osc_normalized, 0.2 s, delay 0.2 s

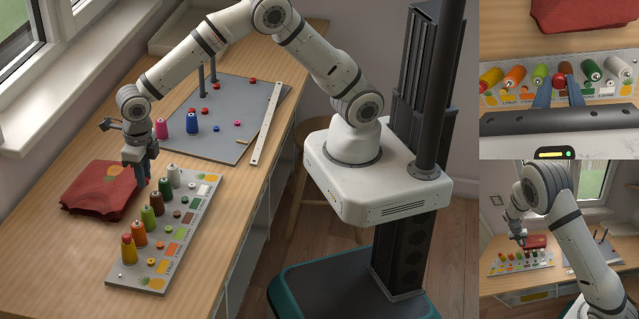R 647 14 137, 0 -1 -100, -57 -82 1, 22. Base. Camera 820 1350 1176, -24 -76 -60, -95 32 -2

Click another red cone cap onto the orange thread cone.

[0.085, 0.203, -0.058, 0.000, 0.000, 0.000, 0.68, 0.000, 0.000, 0.000]
